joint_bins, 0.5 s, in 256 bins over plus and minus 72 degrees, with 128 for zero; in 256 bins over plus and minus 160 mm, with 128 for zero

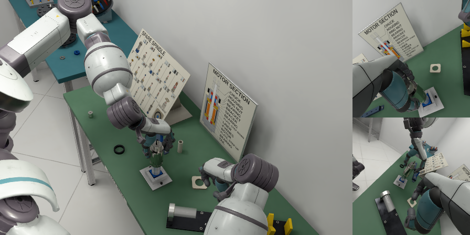R joints 75 55 -27 107 101 -93 -46, 639 -286 218, 0 1 -100, 4 100 1, 12, tips 24 35 133, 26 81 135, 9 55 93. L joints 135 30 -110 130 56 -81 110, 591 -22 172, -2 -3 -100, -100 -6 2, 55, tips 22 -20 154, 34 -96 155, 9 -96 155. Torso joints 390. Base. Camera 162 -707 1143, 42 57 -70, 84 -54 7

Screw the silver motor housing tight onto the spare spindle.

128 128 128 128 128 128 128 27 128 128 128 128 128 128 128 128 128 130 109 127 112 164 99 192 119 128 128 128 128 128 128 128 128 128 129 128 128 128
